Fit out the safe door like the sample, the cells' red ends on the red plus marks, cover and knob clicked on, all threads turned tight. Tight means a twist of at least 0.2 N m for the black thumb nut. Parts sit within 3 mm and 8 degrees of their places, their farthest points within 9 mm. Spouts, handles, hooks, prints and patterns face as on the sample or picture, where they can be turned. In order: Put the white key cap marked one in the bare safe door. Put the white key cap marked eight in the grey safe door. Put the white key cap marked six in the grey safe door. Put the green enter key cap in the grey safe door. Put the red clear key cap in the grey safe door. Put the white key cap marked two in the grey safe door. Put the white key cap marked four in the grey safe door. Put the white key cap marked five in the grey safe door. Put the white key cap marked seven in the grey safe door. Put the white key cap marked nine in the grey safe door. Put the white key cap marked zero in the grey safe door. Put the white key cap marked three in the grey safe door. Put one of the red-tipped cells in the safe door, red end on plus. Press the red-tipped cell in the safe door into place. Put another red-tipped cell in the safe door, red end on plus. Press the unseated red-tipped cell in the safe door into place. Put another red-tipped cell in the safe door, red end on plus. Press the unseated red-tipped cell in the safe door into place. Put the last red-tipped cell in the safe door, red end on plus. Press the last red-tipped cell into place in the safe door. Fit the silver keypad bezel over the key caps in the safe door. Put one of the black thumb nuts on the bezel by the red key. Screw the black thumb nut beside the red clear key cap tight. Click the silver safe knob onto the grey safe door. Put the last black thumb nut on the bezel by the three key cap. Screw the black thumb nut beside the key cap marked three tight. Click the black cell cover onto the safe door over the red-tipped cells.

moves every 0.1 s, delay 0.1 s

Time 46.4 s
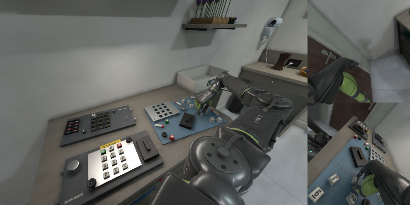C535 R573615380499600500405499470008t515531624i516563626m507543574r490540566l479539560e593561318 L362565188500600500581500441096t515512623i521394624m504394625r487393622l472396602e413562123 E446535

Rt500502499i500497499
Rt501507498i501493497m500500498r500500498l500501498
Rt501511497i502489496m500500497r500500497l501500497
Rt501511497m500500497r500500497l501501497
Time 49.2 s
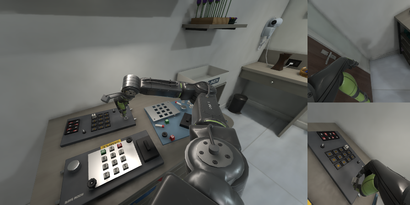C535 R455601361499600499436500577005t515532624i516560625m507545563r490543556l478541551e548566349 L362565188500600499581500441096t515512623i521394624m504394625r487393622l472396602e414562122 E446535

R443503496501516500500
R455508497501513500500
R471513498500509500500
R486518499500505501500
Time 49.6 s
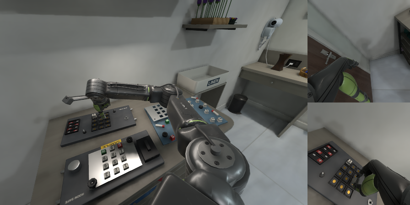C535 R431602359500600500456500590005t515532624i516560625m507545562r490543556l478541551e517569350 L362566188500600499581500441096t515512623i521394624m504394625r487393622l472396602e414562123 E446535

R496517501
R500511501
R500505500
hold
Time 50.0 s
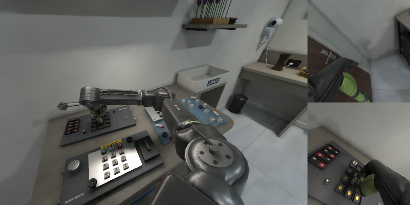C535 R427609359499600500461500592005t515532624i516560625m507545562r490543556l478541551e513572349 L362566188500600500581500441096t515512623i521394624m504394625r487393622l472396602e414562123 E446535

hold
R502499500
hold
hold
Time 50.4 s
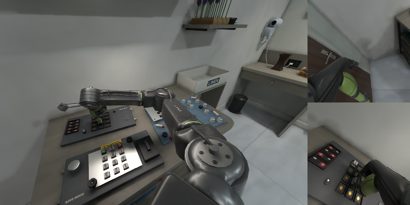C535 R426610359499600500460500592005t515532624i516560625m507545562r490543556l478541551e513573349 L362566188500600500581500441096t515512623i521394624m504394625r487393622l472396602e414562123 E446535

hold
R502500500
R502501500
R501502500
R501504500
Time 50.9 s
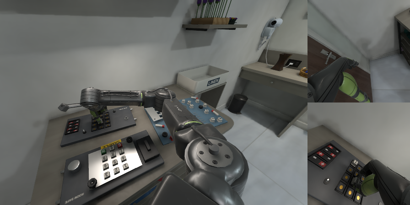C535 R427610359499600500460500592005t515532624i516560625m507545562r490543556l478541551e513573349 L362566188500600500581500441096t515512623i521394624m504394625r487393622l472396602e414562123 E446535

R501504500e499499500
Re499498500
R501502500500500500500
hold
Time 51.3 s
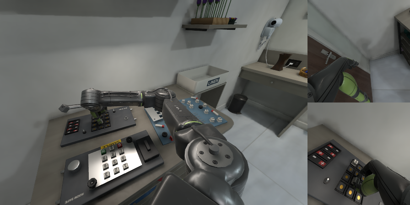C535 R427611359499600500461500592005t515532624i516560625m507545562r490543556l478541551e513573349 L362566188500600500581500441096t515512623i521394624m504394625r487393622l472396602e414563123 E446535

hold
Rt501506499i501495499
Rt500499500i500499500
Rt500498500i500502500
Rt500497500i500503500
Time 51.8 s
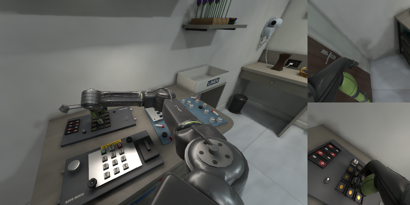C535 R427612359499600500461500592007t515531624i516561626m507545562r490543556l478541551e513573349 L362566188500600500581500441096t515512623i521394624m504394625r487393622l472396602e414563123 E446535

hold
Rm500500501
Ri499501500m500499505r500499502l501498503
Ri499501500m500499506r500498506l500498505
R501497500m499499507r500499504l500499504
